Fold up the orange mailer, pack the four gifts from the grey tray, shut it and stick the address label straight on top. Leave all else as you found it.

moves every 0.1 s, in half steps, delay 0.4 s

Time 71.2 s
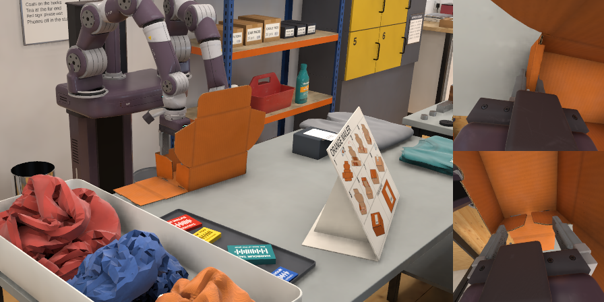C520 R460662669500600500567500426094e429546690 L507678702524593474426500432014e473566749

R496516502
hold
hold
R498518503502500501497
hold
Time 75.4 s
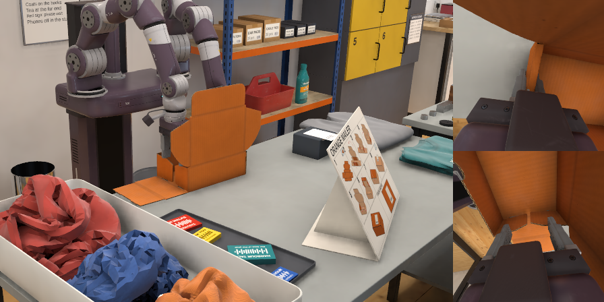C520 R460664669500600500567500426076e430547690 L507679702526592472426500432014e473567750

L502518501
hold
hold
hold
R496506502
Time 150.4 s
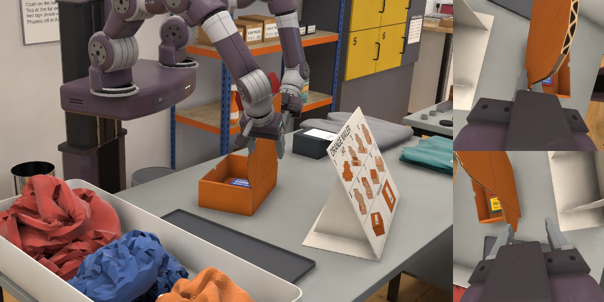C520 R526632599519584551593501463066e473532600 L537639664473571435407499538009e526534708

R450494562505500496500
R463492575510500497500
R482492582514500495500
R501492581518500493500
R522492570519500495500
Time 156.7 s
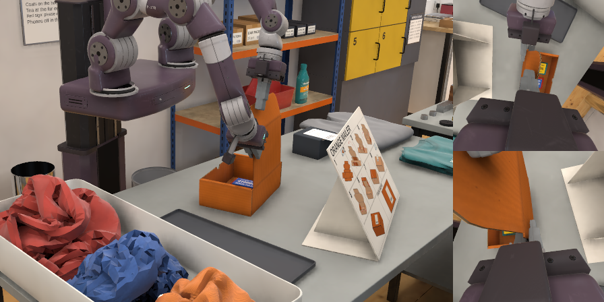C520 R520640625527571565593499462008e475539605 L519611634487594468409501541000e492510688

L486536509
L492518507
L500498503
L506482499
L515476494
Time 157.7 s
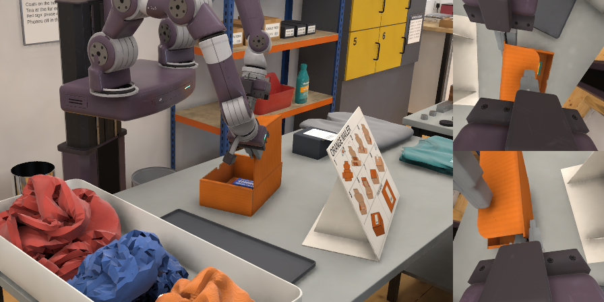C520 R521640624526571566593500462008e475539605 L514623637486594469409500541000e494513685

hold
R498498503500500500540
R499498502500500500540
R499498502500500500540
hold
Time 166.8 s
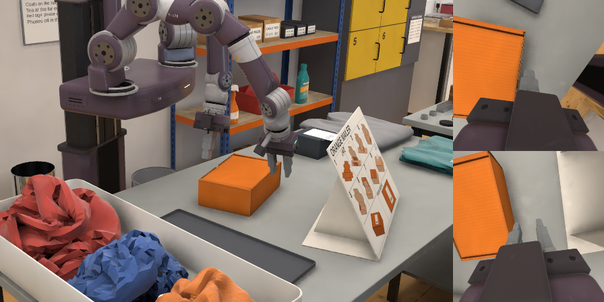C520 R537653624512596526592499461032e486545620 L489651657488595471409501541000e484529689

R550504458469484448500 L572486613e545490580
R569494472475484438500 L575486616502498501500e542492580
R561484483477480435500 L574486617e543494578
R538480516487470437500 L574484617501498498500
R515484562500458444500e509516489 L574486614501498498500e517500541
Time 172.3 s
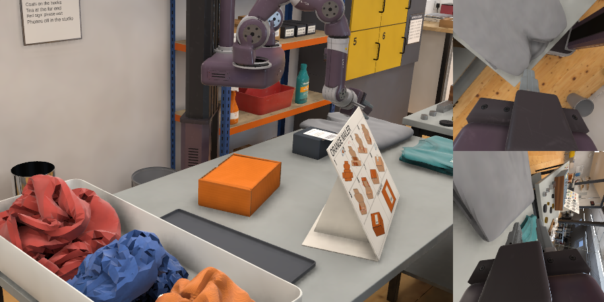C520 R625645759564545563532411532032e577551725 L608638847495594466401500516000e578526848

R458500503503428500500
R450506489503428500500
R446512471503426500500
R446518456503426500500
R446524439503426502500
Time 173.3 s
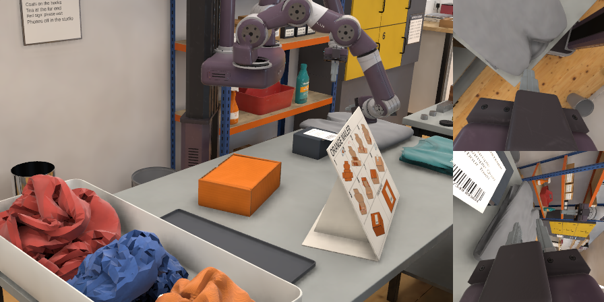C520 R606650754457540581481409535032e591571715 L608638847495594466401500515000e578526848

R490508470500480500500
R493502490
R496498499
hold
R497500500
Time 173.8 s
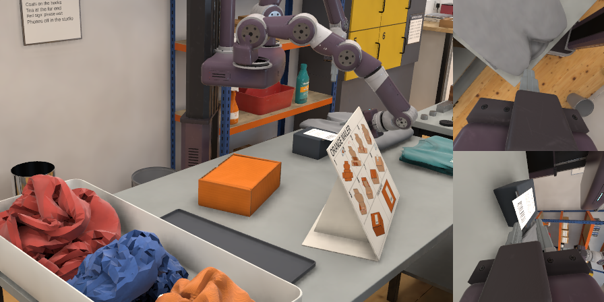C520 R600656736428539558470408525032e592586714 L608638847495594466401500516000e578526848

R493512500
R484524501
R478528503
R475526506500498500500
R477516510
R477508513
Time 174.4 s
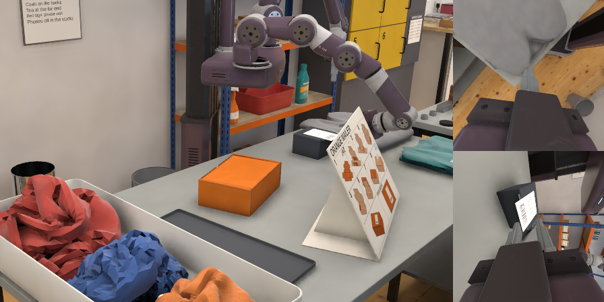C520 R599658736428539557469408524032e592589714 L608638847494594466401500516000e578526848

R480502513
R481500511
R490498507
hold
hold
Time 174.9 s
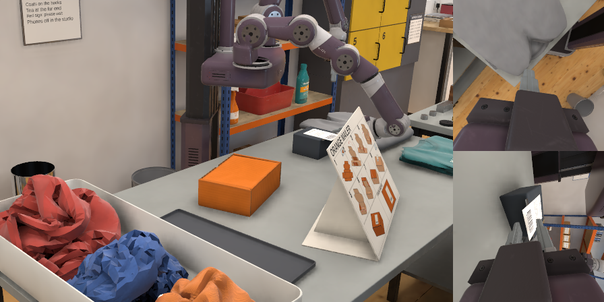C520 R593663739427539556469408524032e591588716 L608638847494594466401500516000e578526848

R497498498
R497498498500500500468
R498496499
R496494502
R496498502
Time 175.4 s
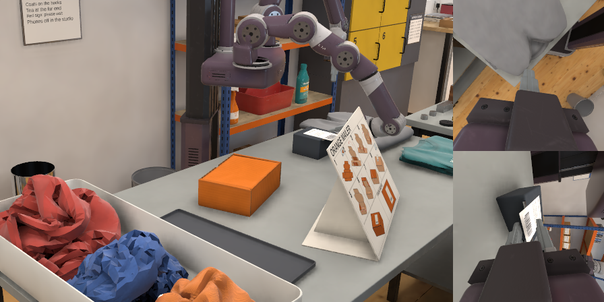C520 R592663740427539556469408524032e591587716 L608638847494594466401500516000e578526848

hold
hold
R498486499
R500466497
R506446492
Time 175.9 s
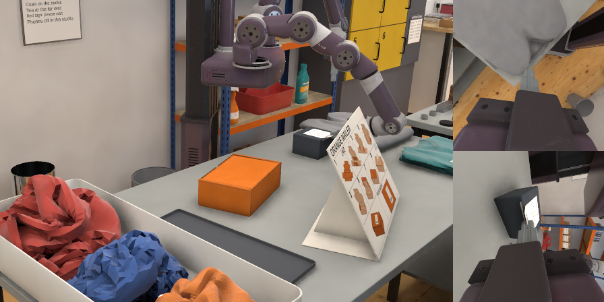C520 R592662740427538556470408524000e592587716 L608638847495594466401500516000e578526848

R514438488
R527434485500504500500
R539436495500512500500
R543452543502532501500
R544470594503554502500
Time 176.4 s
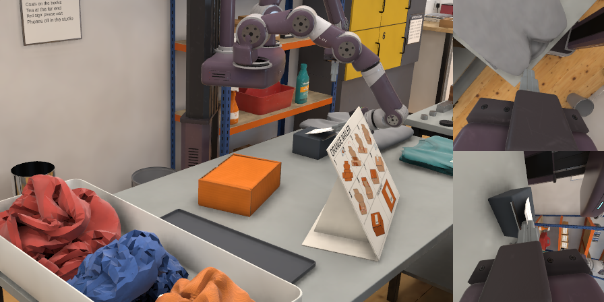C520 R593652739427539556469408524000e592577715 L608638847494594466401500516000e578526848

R548480615505566504500
R553484611506570502500
R560486599504570501500
R565488586504570501500
R568490570504572501500
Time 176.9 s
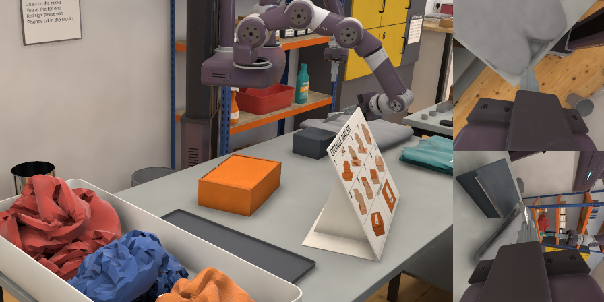C520 R604642750445538575478408531000e592568715 L608638847494594466401500516000e578526848

R567492557504572498500 L501498496
R565496540504572498500 L511500483
R561498526503572500500 L524504465498500499500
R555500510503572500500 L541508443497500500500
R548502497504570498500 L554510426497500500500
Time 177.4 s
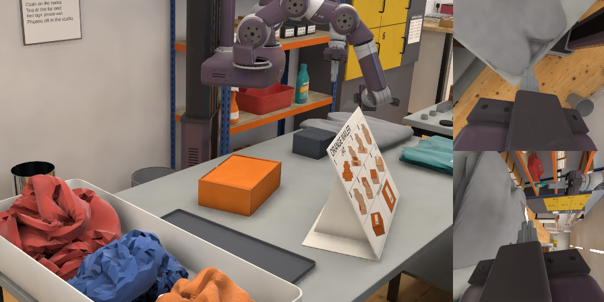C520 R623638776506534594502406534000e588558724 L608638847494594466401500516000e578526848

R536506482502570497500 L560512418496500499500
R523508473502572497500 L562512416496500499500
R509510462502572497500 L562510416496500499500
R495514454501570498500 L563510415496500499500
R480516447500570497500 L563512415494498498500
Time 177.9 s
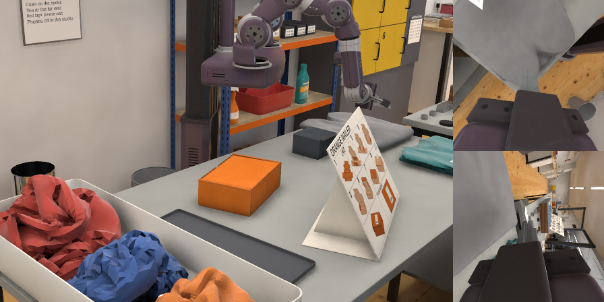C520 R637639778561531573520405523000e582555734 L620641831494593464401499516000e586530840

R464516442501572496500 L563512415494498498500
R446516439499570494500 L563512417
R435516440498564496500 L561510421496500499500
R441512452498552496500 L548508434
R454508468500536497500 L534504453497498498500
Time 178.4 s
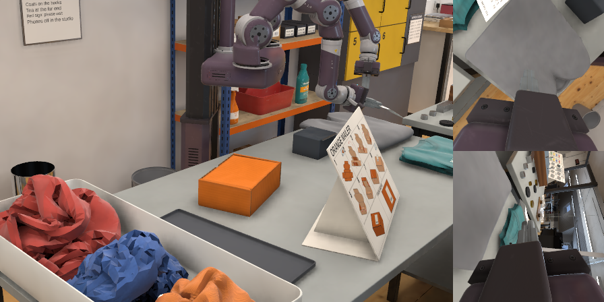C520 R636642766593528523528404506000e575557751 L637645809493592461401499516000e596539828

R473504482498520499500 L518500473
R488502493
L498498499498500499500
hold
R498498499
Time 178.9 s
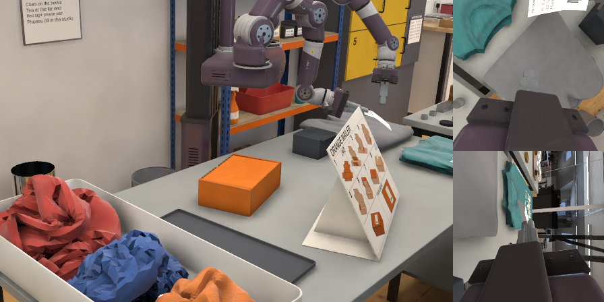C520 R624645756596526487526403496000e568561763 L648647795493591459401499516000e602546821

hold
L498498499 B497497499
B493491497
B488485494
B482479492
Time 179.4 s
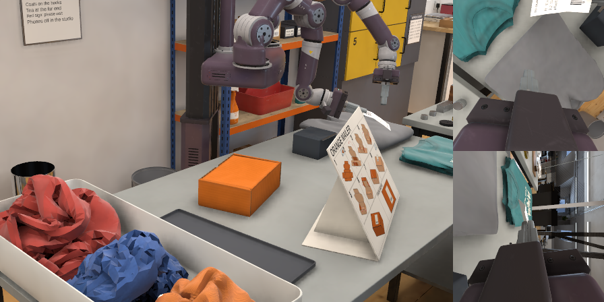C520 R623645755595526485526403496000e567561765 L648647794493591458401500516000e602547821

B477473490
B473468488
B469463486
B464458484
B461454482
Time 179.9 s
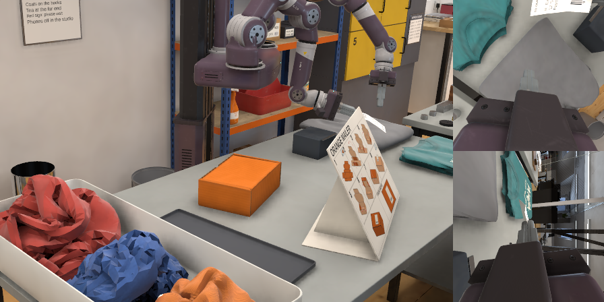C520 R616645747595526483526403496000e561561759 L642647786492591458402500518000e597546814

B458451481
B456449481
B454447480
B453446479
B453445479
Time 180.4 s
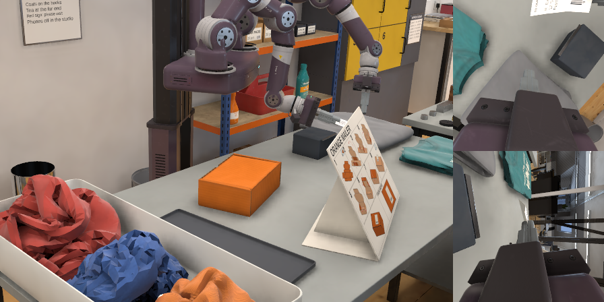C520 R592645723594526478525403495000e539561739 L620647760490591459403500523000e578547792

B453445479
B454446479
B455448480
B457451481
B460454482
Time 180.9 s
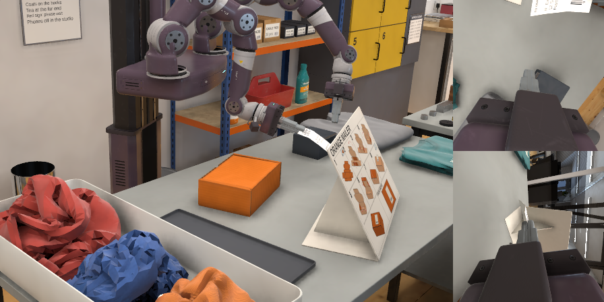C520 R558645693592526471525403493000e507561714 L589647728487591460405500531000e550547763

B463457483
B467461485
B471466487
B476471489
L500500503 B481476491
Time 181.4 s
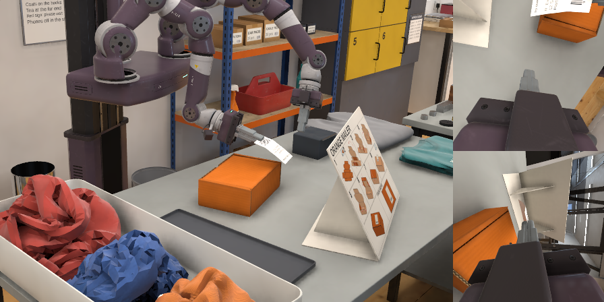C520 R521645665589526463524403491000e469561688 L555647698484591461407500538000e516547734

B486483494
B490489496
hold
hold
hold
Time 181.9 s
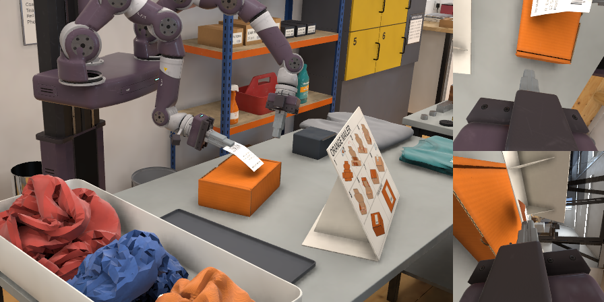C520 R502645652588526460524403490000e451561677 L537647683483591462409500541000e500547721

hold
hold
hold
R502512491 L491500483
R509528485501498498500 L484504465501500498500
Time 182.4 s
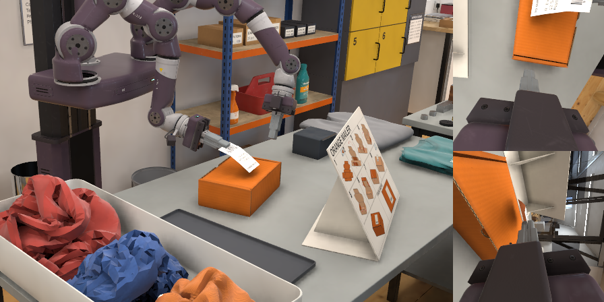C520 R501645652588526460524403490000e449561676 L536647683482591462409500542000e498547721

R504534488 L477506445504500498500
R494534495 L471506432504500498500
R489534501 L468506427504498498500
R486532505 L468506427504498498500
R488528506 L469508426502500497500
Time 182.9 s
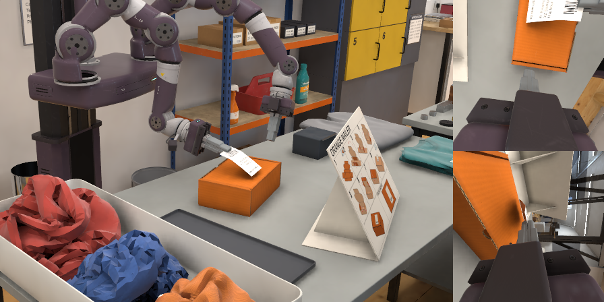C520 R502650650588525460523403489000e451566674 L533648676483591463409500542000e497547716

R489522504 L469508426502500497500
R493512500 L469508426504500498500
R496504499 L469508428504500498500
L471512430502498497500
L473518439
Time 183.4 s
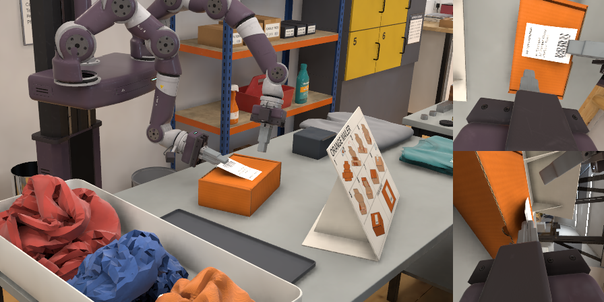C520 R500658651588525461523403490000e451574676 L526650658484593466409500541000e493549706

L483524459501500498500
L492532484
L497526498
L499518502
L499514502
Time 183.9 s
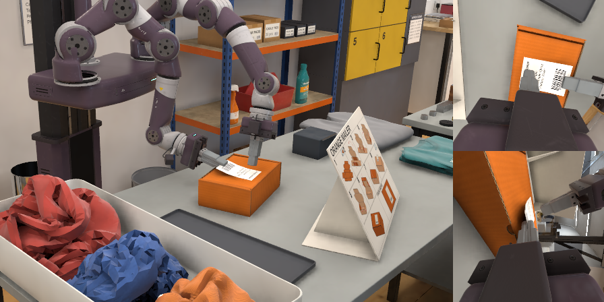C520 R500659651588526461523403489000e451575676 L519654640486594469409500541000e488554694

L499512502
hold
hold
R497494500500500500513 L497508500
R499492502
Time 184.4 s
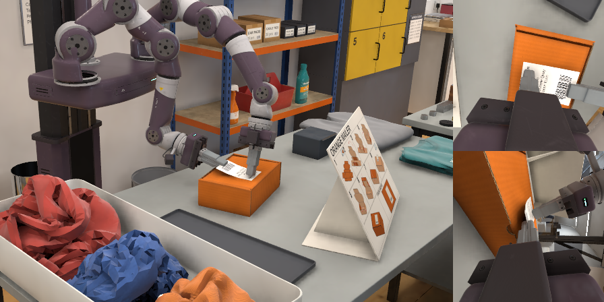C520 R500659651588526461523403489000e451575676 L519660639486594469409500541000e488560692

R497492500 L497510500
R497494500502500501500
R493498502504500508500
R489498504507500518500
R484498505510500523500 L497510500
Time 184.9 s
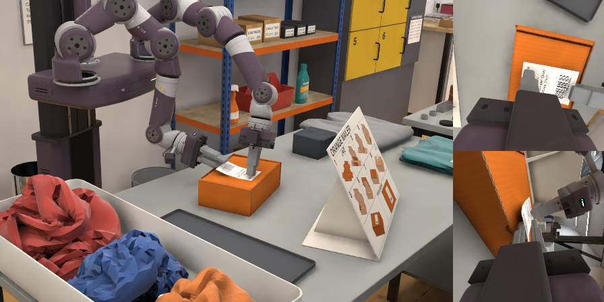C520 R499658651588526461523403489013e451574676 L519660639486594469409500541000e488560692

R481496508511500526500
R480494510511500526500
R481494508512500524500
R488496503508500516500
hold
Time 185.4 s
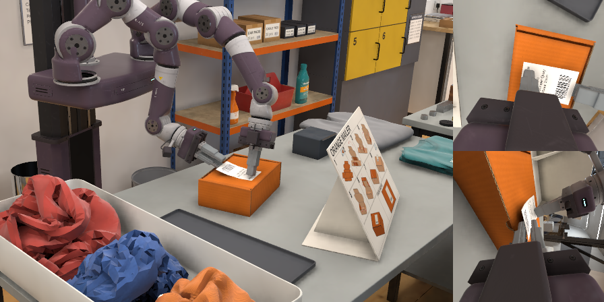C520 R496657652583542463538409483013e450565676 L519660639486594469409500541000e488561692

R500498500
hold
R498498499 L497506500
R492494484 L496496502
R483488467 L492484504
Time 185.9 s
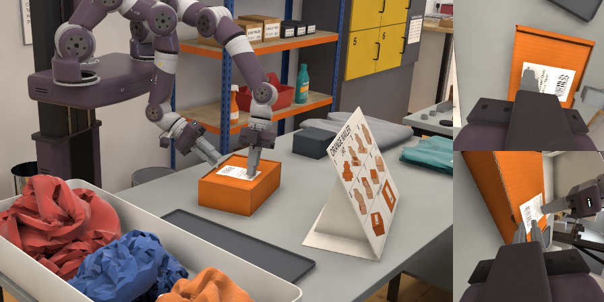C520 R494657654578553466548415478013e450557675 L519660639486594469409500541000e488561692

R473480447 L474482511
R465476430 L457490517
R462474421 L463504515
R463474416 L481512508
R469474413 L495516504
R471476417 L499512502
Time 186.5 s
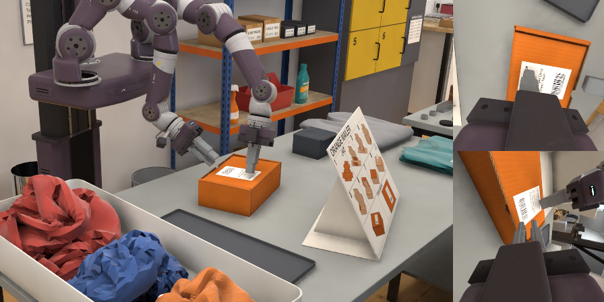C520 R490654645578553466549415478013e449554665 L516658641486594469409500541000e486555693

R473480434 L499494502
R480484454 L492482504
R491490476 L479482511
L464492518
L469506517
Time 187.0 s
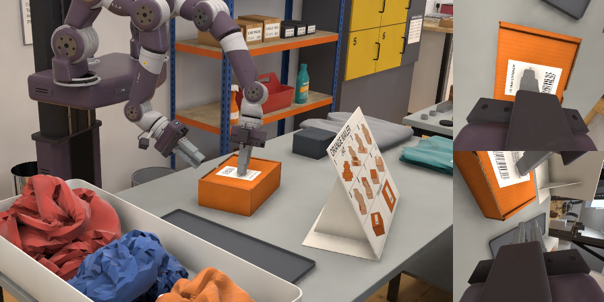C520 R481647623578553466548415478013e444548639 L512661642486594469409500541000e485556693

R498498503 L484514508
L495516504
L497512500
L499494502
L495482504
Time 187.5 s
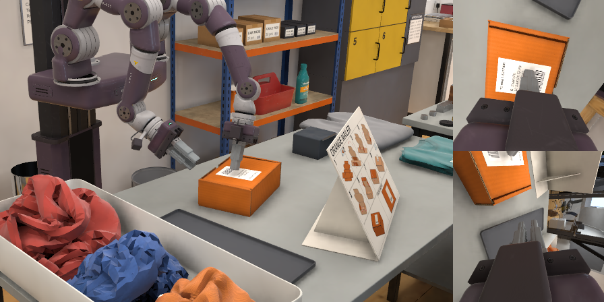C520 R479646619578553466548415478013e443547635 L506659645486594469409500541000e483552693

L477480510
L461490518
L467506517
L483516509
L495520504
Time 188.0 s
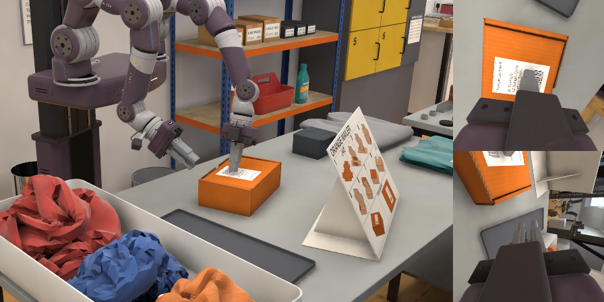C520 R479646618578553466548415478013e443547636 L505659645486594469409500541000e481550694

L499516502
hold
L499508502
hold
hold
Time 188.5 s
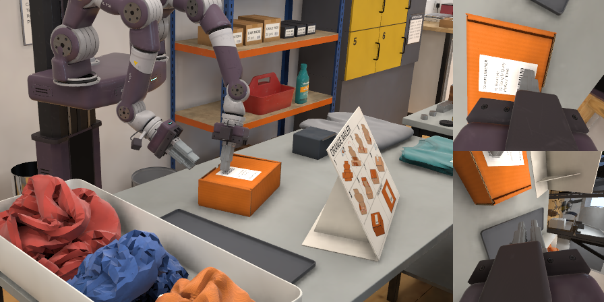C520 R479646619578553466548415478013e443547636 L500661647486594469409500541000e480550694

hold
L499494502
L499480502
L500460503
L498454506
L499468504
L498488503
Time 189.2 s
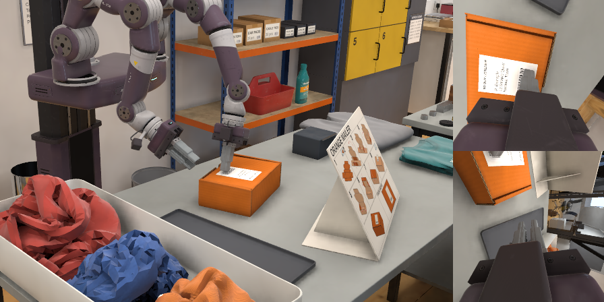C520 R479646619578553466548415478013e443547636 L500661648486594469409500541000e480550694

hold
hold
hold
L499498502
hold
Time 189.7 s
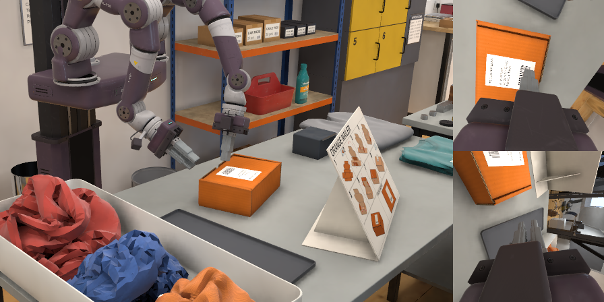C520 R479646619578553466548415478013e443547636 L500653648486594469409500541000e478544696

L500498503
hold
hold
hold
R498496499500500500540 L513488533498500499540
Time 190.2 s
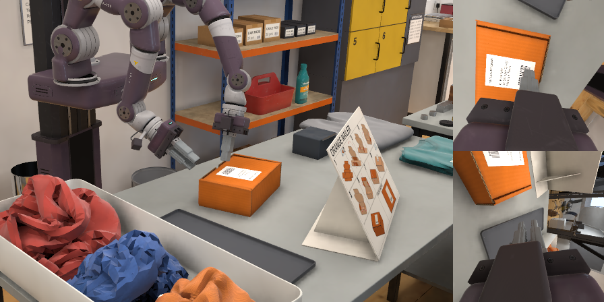C520 R479646619578553466548415478013e443547636 L500653648486594469409500541000e478544696

R496492495500500500540 L527476566498500499540
R495486494500500500540 L537468589500500500540
R493482492498500499516 L542466600502500501540
R493480490 L545466602
R493478487500500500500 L545466602
R492480484 L544466604
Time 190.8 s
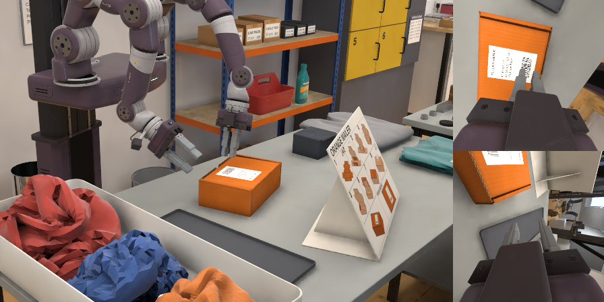C520 R479646618578553466548415478053e442546635 L503651654487594468409501541030e480541700

R493482487 L541466597
R495486491 L533474578
R496488495 L523482555
R498494496 L512490530
L503494510500500500500
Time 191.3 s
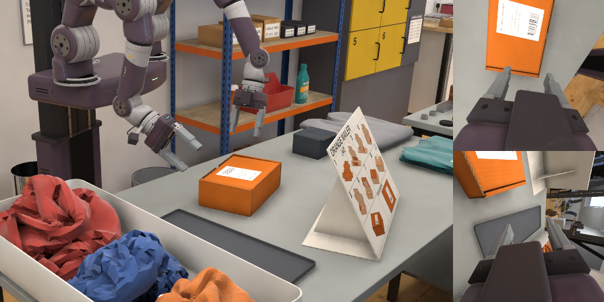C520 R477641614578553466548415478069e438541631 L515642681486594468409500541070e485533718

L499498502
R497498500
hold
hold
hold
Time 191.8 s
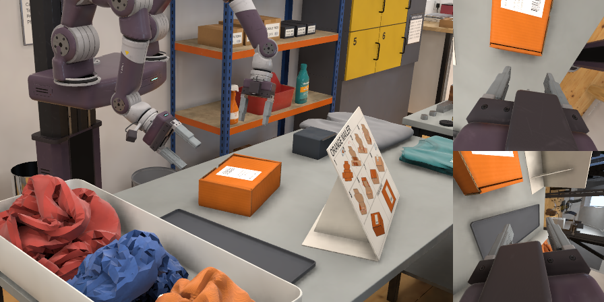C520 R477639613578553466548415478069e437539630 L521638694486594468409500541070e486531725

hold
hold
hold
hold
hold
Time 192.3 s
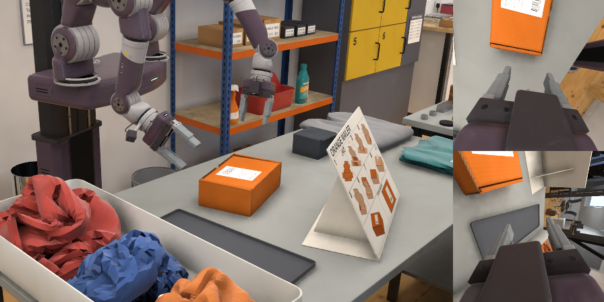C520 R477639613578553466548415478069e437539630 L521638694486594469409500541070e486531725

hold
hold
hold
hold
hold
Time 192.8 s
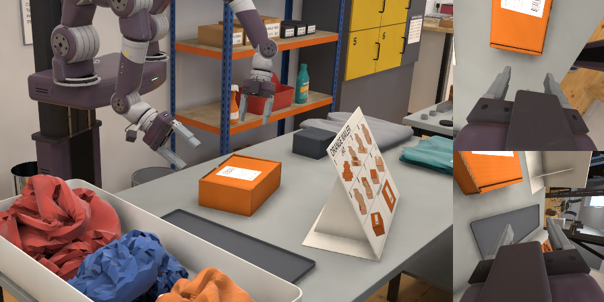C520 R477639613578553466548415478069e437539630 L521638694486594469409500541070e486531725

done
